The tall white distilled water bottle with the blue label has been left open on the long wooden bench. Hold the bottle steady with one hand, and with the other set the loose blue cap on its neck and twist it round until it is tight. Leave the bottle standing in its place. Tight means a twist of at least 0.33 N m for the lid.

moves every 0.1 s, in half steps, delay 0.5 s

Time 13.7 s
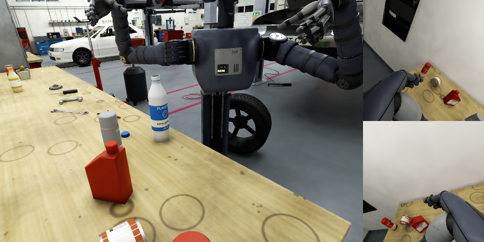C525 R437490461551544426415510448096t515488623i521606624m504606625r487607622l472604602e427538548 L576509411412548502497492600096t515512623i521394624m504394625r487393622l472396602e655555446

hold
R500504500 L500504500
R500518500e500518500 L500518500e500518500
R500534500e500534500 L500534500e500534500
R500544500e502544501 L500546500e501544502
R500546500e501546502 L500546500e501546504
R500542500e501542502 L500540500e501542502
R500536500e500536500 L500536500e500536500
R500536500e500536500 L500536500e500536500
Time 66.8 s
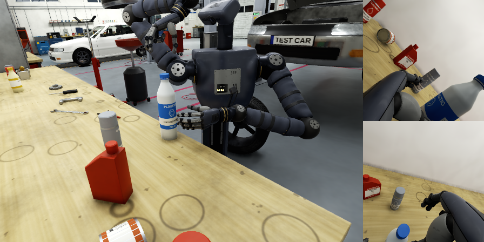C525 R482524460492597476403487479073t515502624i524590626m507590625r490540566l479539559e446492523 L498587448406495535535505594096t516512623i521396625m504393625r488393622l472396602e626616456

L484502506t500497500i500499499m500505500r500505500l500504502
Lm500505500r500505500
L500500500m500505500r500505500l500504502
Lt500504499i500491498m500505500r500505500l500505502
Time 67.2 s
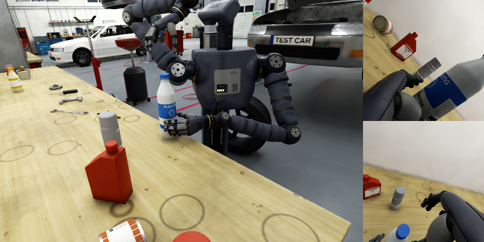C525 R482524461493597476403487479073t515502624i524590626m507590625r490540566l479539559e446492523 L484593454406495535535505594096t515509624i521399626m504396625r488395622l472397603e613622460

Lt500506499m500505500r500505500l500505502
Lm500505500r500505500
Lm500505500r500505500l500506501
Lm500505500r500505500l500508501
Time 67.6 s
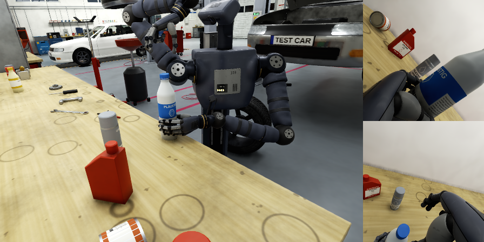C525 R482524461493597476403487479073t515502624i524590626m507590625r490540566l479539559e446492523 L481593455406495535535505594085t515503626i521405627m504402625r488402622l473403606e610622461

Lm500505500r500505500
Lm500505500r500505500l500506500
Lm500505500r500505500l500505500
Lm500505500r500505500l500505500
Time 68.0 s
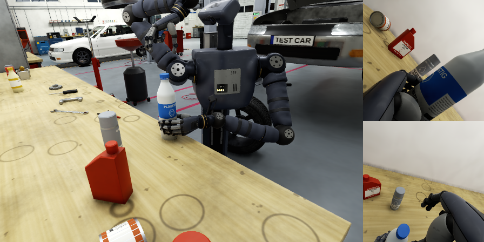C525 R482524461493597476403487479073t515502624i524590626m507590625r490540566l479539559e446492523 L481593455406495535535505594090t515509624i521398626m504408625r488408621l473408608e610622461

L498500499m500505500r500505500l500499500
L494500498m500505500r500505500l500499500
L487500496m500505500r500505500
L483500493m500505500r500505500
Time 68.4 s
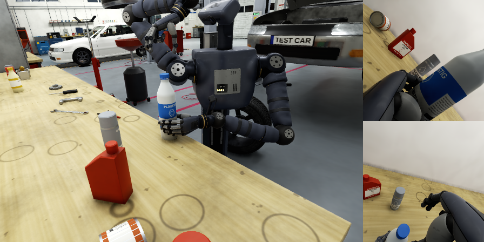C525 R482524461493597476403487479073t515502624i524590626m507590625r490540566l479539559e446492523 L481593455406495535535505594087t515509624i521398625m504414625r488414621l473418609e610622461

L480500490m500505500r500505500
L478500490m500505500r500505500
L478500490m500505500r500505500
L479500492m500505500r500505500
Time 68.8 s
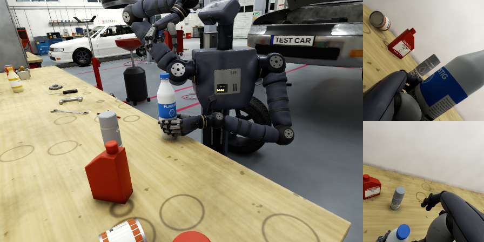C525 R482524461493597476403487479073t515502624i524590626m507590625r490540566l479539559e446492523 L480593455406495535535505594084t515509624i521398625m504420625r488420622l473418609e609622461

L485500494t500493502i500501500m500501499r500489500l500496500
L491500495t500484503i500505501m500501499
Lt500476504i500508502m500503498
L498500499i500505501m500507498l500501500
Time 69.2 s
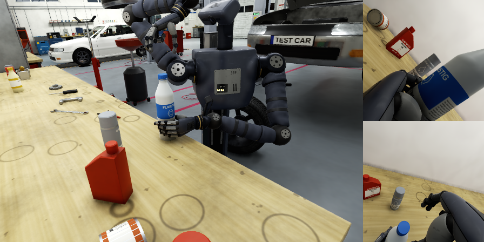C525 R482524461492597476403487479073t515502624i524590626m507590625r490540566l479539559e446492523 L476593453406495535535505594083t515510624i521398625m504426625r488426622l473418609e604621460

Lt499487501m500510497r500502500
Lt499490501i500501500m500514496
Lt499493501i500499500m500510498r500502500
Lt500498501m500502500r500499500
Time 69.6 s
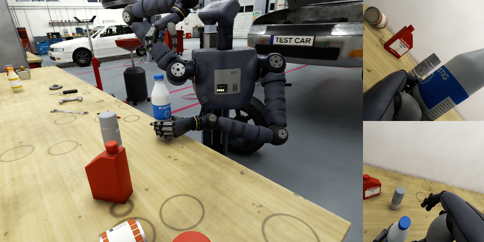C525 R482524461492597476403487479073t515502624i524590626m507590625r490540566l479539559e446492523 L473593452406495535535505594074t516504625i520405627m504425626r488418622l473414609e602621460

Lt501500500m500497500r500497500l500499500
Lt501501500i500497500m500496500r500495500l500497500
Lt500502500m500496500r500495500l501498500
Lt500503500m500496500r500495500l500496500
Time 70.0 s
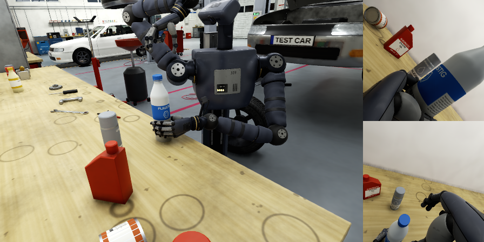C525 R482524461493597476403487479073t515502624i524590626m507590625r490540566l479539559e446492523 L473593452406495535535505594064t515497626i520411628m504425625r488418622l473416609e602621460

Lt500507498i500493498m500484499r500486500l500488496
Lt500509497i501488497m500477499r500483500l499486495
Lt500510497i501487496m500478499
Lt500506498r500492499l499492496
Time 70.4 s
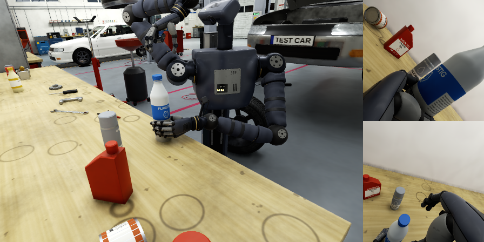C525 R482524461493597476403487479073t515502624i524590626m507590625r490540566l479539559e446492523 L473593452406495535535505594070t515500626i520408628m504421626r488415622l473413609e602621460

hold
Lr500498500
hold
hold
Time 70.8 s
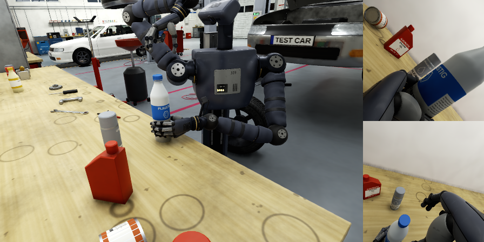C525 R482524460493597476403487479073t515502624i524590626m507590625r490540566l479539559e446492523 L473593451406495535535505594091t515508624i521402627m504402626r488399622l473401605e602621460

Li500495498
hold
hold
hold
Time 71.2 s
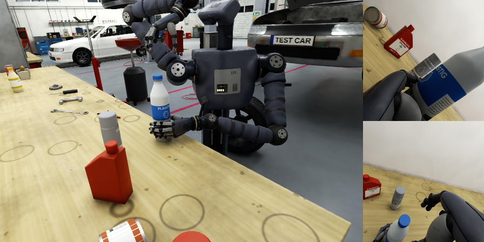C525 R482524461493597476403487479073t515502624i524590626m507590625r490540566l479539559e446492523 L473593451406495535535505594096t515512623i521399626m504394625r488393622l472396602e602621460

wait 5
L512498495
L526496491
L542494485e543488481
L556492479
L568488474
L577484470
L579478471
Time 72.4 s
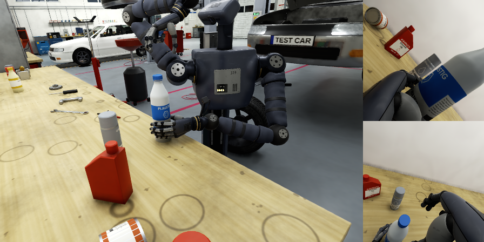C525 R482524461493597476403487479073t515502624i524590626m507590625r490540566l479539559e446492523 L475593451406495535535505594096t515512623i521398626m504394625r488393622l472396602e605621459

L577472472
L565472475e569458484
L554476480e555462489
L537482486e539474495
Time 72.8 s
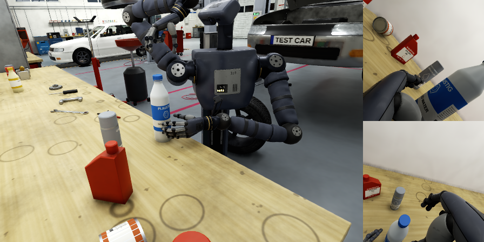C525 R482524460493597476403487479073t515502624i524590626m507590625r490540566l479539559e446492523 L490590445406495535534505594096t515512623i521398626m504394625r488393622l472396602e620616455

L524488490e526482497
L511494497
hold
hold
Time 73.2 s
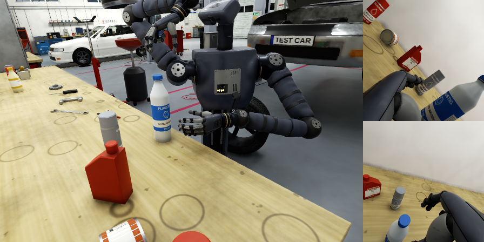C525 R482524460493597476403487478073t515502624i524590626m507590625r490540566l479539559e446492523 L505585440406495535535505594096t515512623i521398626m504394625r488393622l472396602e635608452

hold
hold
hold
hold
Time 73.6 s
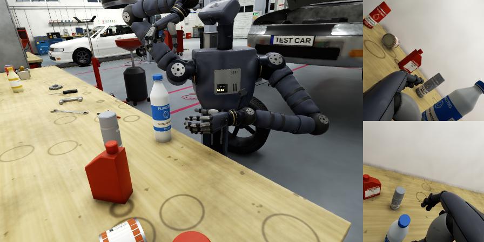C525 R482524461493597476403487479073t515502624i524590626m507590625r490540566l479539559e446492523 L508583439406495535535505594096t515512623i521398625m504394625r488393622l472396602e638606452

hold
hold
hold
hold
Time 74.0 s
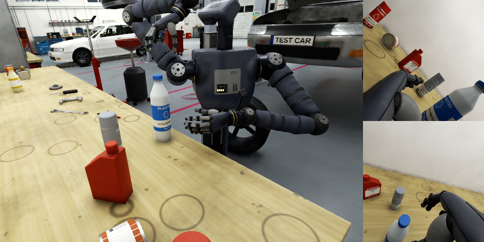C525 R482524461493597476403487479073t515502624i524590626m507590625r490540566l479539559e446492523 L508583439406495535535505594096t515512623i521398625m504394625r488393622l472396602e638606452

hold
hold
hold
hold
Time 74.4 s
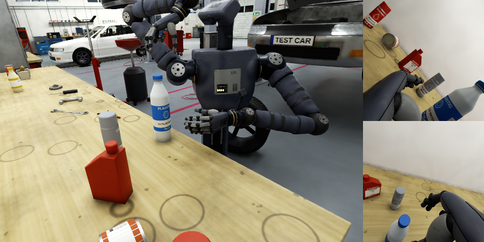C525 R482524461493597476403487479073t515502624i524590626m507590625r490540566l479539559e446492523 L508583439406495535535505594096t515512623i521398625m504394625r488393622l472396602e638606452

done
